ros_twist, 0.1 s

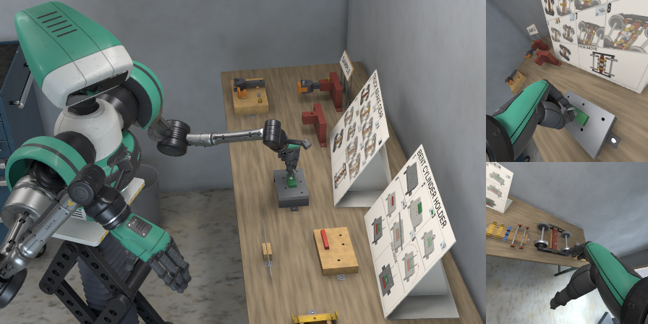R 407 -437 487, 0 0 -100, 100 0 0, 96, tips 15 -12 123, 21 106 124, 4 106 125, -13 107 122, -28 104 102. L 396 484 92, 1 0 -100, -11 -99 0, 0, tips 15 -36 125, 17 -55 126, 7 -44 75, -10 -40 66, -22 -39 59. Base. Camera 937 -1313 1425, -30 77 -57, 94 34 -4

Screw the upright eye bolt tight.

right_twist: {linear: {x: 0.000, y: 0.000, z: 0.000}, angular: {x: 0.00, y: 0.00, z: 0.00}}
right_gripper: {position: 0.096}
right_thumb: {thumb_x: 0.000, thumb_y: 0.000, thumb_z: 0.000}
right_index: {index_x: 0.000, index_y: 0.000, index_z: 0.000}
right_middle: {middle_x: 0.000, middle_y: 0.000, middle_z: 0.000}
right_ring: {ring_x: 0.000, ring_y: 0.000, ring_z: 0.000}
right_little: {little_x: 0.000, little_y: 0.000, little_z: 0.000}
left_twist: {linear: {x: -0.007, y: 0.003, z: -0.004}, angular: {x: 0.07, y: 0.05, z: -1.97}}
left_gripper: {position: 0.000}
left_thumb: {thumb_x: 0.001, thumb_y: -0.015, thumb_z: 0.000}
left_index: {index_x: 0.000, index_y: 0.000, index_z: 0.000}
left_middle: {middle_x: 0.000, middle_y: 0.000, middle_z: 0.000}
left_ring: {ring_x: 0.000, ring_y: 0.000, ring_z: 0.000}
left_little: {little_x: 0.000, little_y: 0.000, little_z: 0.000}
cmd_vel: {linear: {x: 0.000, y: 0.000}, angular: {z: 0.00}}
